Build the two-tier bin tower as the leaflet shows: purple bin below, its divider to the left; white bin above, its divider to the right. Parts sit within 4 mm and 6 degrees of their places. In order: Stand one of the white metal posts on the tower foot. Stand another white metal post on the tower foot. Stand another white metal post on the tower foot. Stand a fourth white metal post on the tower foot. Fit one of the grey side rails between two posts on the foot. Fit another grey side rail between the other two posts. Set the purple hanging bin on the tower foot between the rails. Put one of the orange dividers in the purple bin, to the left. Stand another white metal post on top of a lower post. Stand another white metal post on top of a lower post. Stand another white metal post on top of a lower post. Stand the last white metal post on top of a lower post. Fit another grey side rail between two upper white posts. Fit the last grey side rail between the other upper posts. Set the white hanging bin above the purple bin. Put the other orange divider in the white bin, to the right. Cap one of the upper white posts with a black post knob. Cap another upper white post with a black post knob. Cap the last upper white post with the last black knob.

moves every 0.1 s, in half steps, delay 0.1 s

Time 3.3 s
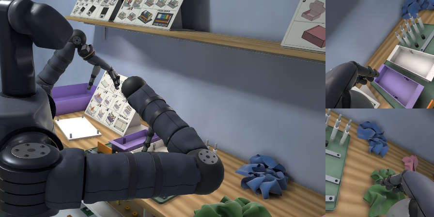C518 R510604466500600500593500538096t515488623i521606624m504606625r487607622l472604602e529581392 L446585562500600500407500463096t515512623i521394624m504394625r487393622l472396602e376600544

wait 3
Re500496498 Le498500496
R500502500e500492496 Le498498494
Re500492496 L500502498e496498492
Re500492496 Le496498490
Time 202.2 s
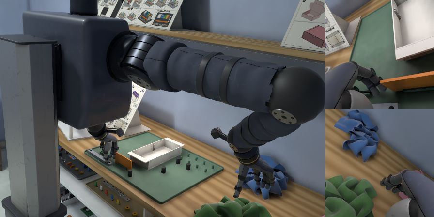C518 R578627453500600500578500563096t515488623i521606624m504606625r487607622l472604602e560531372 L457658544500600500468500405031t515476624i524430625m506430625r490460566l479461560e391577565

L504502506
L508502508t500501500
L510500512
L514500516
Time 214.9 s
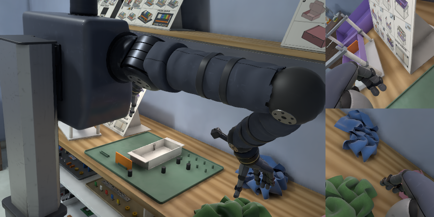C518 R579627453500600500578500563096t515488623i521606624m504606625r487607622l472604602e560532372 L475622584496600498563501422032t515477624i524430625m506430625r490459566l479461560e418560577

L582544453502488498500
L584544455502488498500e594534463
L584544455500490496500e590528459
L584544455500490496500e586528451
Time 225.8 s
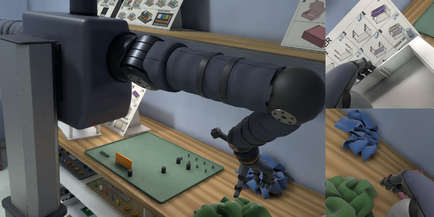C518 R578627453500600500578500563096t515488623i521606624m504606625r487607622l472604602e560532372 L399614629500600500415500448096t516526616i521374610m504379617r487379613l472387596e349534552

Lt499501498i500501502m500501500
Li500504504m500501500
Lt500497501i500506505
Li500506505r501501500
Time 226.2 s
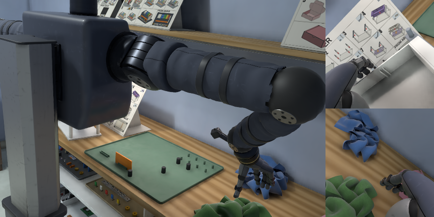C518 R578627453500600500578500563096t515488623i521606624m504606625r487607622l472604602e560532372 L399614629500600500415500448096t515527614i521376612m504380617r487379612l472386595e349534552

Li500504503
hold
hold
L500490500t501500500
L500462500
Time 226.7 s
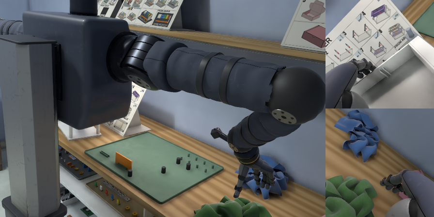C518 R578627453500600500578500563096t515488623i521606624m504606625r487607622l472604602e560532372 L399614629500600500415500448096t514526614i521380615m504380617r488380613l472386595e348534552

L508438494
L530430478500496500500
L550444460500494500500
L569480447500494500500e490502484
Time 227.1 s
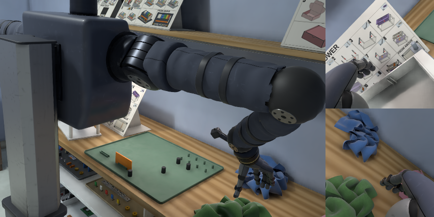C518 R578627453500600500578500563096t515488623i521606624m504606625r487607622l472604602e560532372 L403601626500600501416500446096t515526615i521380615m504380617r488380613l472386595e345534547

L581516439498494500500e498504496
L585530437498494500500
L583532437500496500500
L581532435500496500500
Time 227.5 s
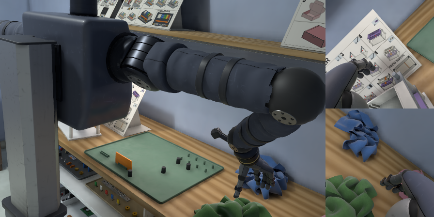C518 R578627453500600500578500563096t515488623i521606624m504606625r487607622l472604602e560532372 L420604613499600500418500443096t515526615i521380615m504380617r488380613l472385595e345534548

L579532431500494498500
L577532427500494498500
L575532425500494500500
L571532423500494500500
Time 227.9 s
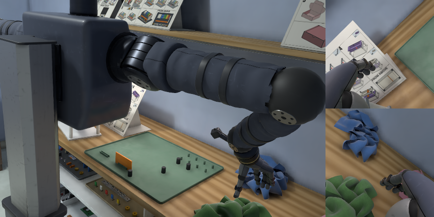C518 R578627453500600500578500563096t515488623i521606624m504606625r487607622l472604602e560532372 L438611598500600500420500440096t515526615i521380615m504380617r488380613l472385594e350535554

L567532421500494500500
L563532417500494498500e548510546
L557532415500492498500e558508549
L555532413500492500500e567516551
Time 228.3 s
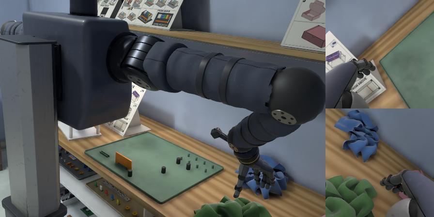C518 R578627453500600500578500563096t515488623i521606624m504606625r487607622l472604602e560532372 L452618580500600500423500436096t515526615i521380615m504380617r488380613l472385594e361537564

L551532409500494500500e570530547
L547532406498494500500
L545532406500494500500
L545532406500494500500
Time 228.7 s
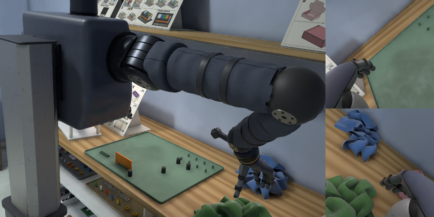C518 R578627453500600500578500563096t515488623i521606624m504606625r487607622l472604602e560532372 L463625560500600500426500432096t515526615i521380615m504380617r488380613l472385594e379546574

L543534406500494500500
L541542410500496500500e606576507
L535552422500496500500e596574495
L522562450500496500500e564562487
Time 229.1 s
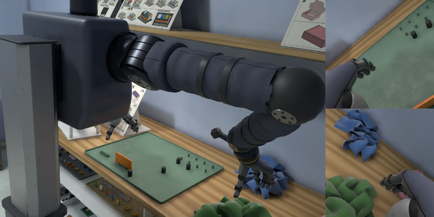C518 R578627453500600500578500563096t515488623i521606624m504606625r487607622l472604602e560532372 L472634540500600500429500430096t515526615i521380615m504380617r488380613l472385594e401562575

L510560476e532544486
L502536494
hold
hold
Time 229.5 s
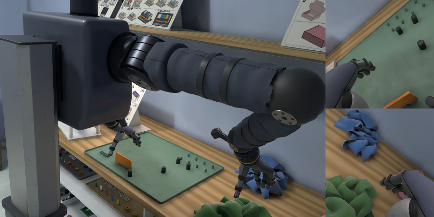C518 R578627453500600500578500563096t515488623i521606624m504606625r487607622l472604602e560532372 L474644535500600500430500428096t515526615i521380615m504380617r488380613l472385594e405568573

hold
hold
Lt500498502i501503502m500501501r499503502
L500500500t500494505i502508506m501505504r499530506l500511507
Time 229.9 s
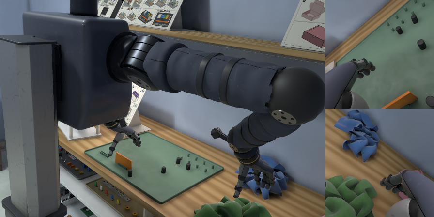C518 R579627453500600500578500563096t515488623i521606624m504606625r487607622l472604602e560532372 L474643535500600500430500429096t515526615i521380615m504380617r488380613l472384594e405568573

Lt500490507i502511508m502510507r500568488l503545512
Lt499488506i502506505m502512507r502571463l506571490
Lt501492504i501508504m501509505r503546451l506561460
Lt500495502r502515469l503531456
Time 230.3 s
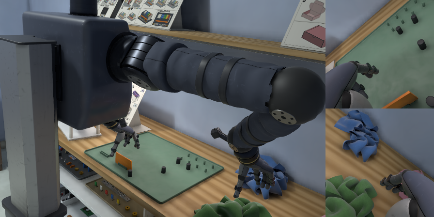C518 R578627453500600500578500563096t515488623i521606624m504606625r487607622l472604602e560532372 L474644535500600500430500428096t515515622i524389622m506390624r489453591l477446598e405568573

Lm500502501r501503488l502506476
hold
L500502500t500494501i500505501m500506500r500500495l501499496
L500510500t500488501i500512501m500512500
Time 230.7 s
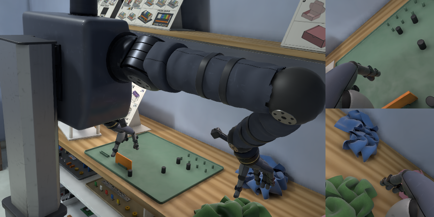C518 R578627453500600500578500563096t515488623i521606624m504606625r487607622l472604602e560532372 L474644535500600500430500429096t515512623i524395624m506394625r490460570l479462563e405568573

L498518500t500488501i500513501m500512500
L498520500t500487500i500511500m500512500
L500520500t500488500i500511500m500512500
L500520502t500487500i500510500m500512500
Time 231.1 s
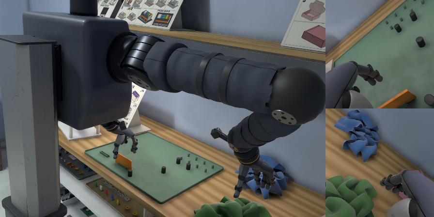C518 R578627453500600500578500563096t515488623i521606624m504606625r487607622l472604602e560532372 L474647535500600500430500429072t515497624i524410626m506409625r490460566l479461560e405570572

L498520502t500487500i500511500m500512500
L498518500t500488500i500511500m500512500
L500518500t500490500i500512500m500512500
L500520500t500491500i500513500m500512500e506504498
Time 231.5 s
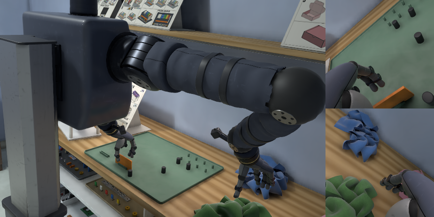C518 R578627453500600500578500563096t515488623i521606624m504606625r487607622l472604602e560532372 L474651536500600500430500429042t515481624i524424626m506424625r490460566l479461560e405572571

L500520500t500491500i500506500m500505500
L500518500t500497500i500506500m500505500
L500518500t500497500m500503500
Lt500498499i500504499m500503499
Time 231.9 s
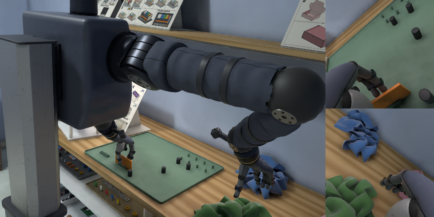C518 R579627453500600500578500563096t515488623i521606624m504606625r487607622l472604602e560532372 L474656536500600500430500429025t515473624i524434626m506433626r490460566l479461560e406573571

Lt500499500i500501500m500501500
Lt500498499i500501499m500502499
Lt501494499i499503499m500504499r500499498l500500498
Lt500496500i500505500m500504500r500499500l500501500
Li500503501m500504501
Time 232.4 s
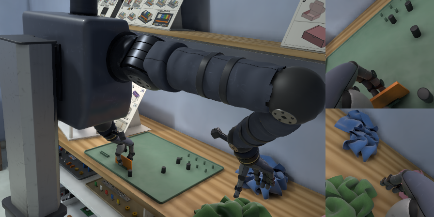C518 R578627453500600500578500563096t515488623i521606624m504606625r487607622l472604602e560531372 L474656536500600500430500429016t515469623i523438625m506438624r490460565l479461559e406573570

Lt500499501i500503501m500503501r500500501l500500501
Lt500497501i500505500m500505500
Li500506500m500505500
Lt500495500i500506500m500505500
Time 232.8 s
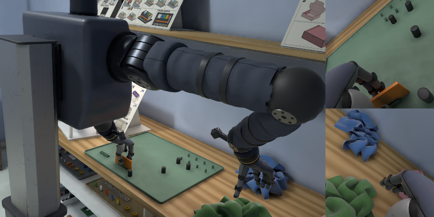C518 R578627453500600500578500563096t515488623i521606624m504606625r487607622l472604602e560531372 L474656536500600500430500429009t515466625i524443626m506443625r490459566l478461560e406573570

Lt500494500i500506500m500505500
Lt500494500i500503500m500505500
Lt500495498i499504498m500502499
Lt501490496i498506497m500503497r500500497l501500498
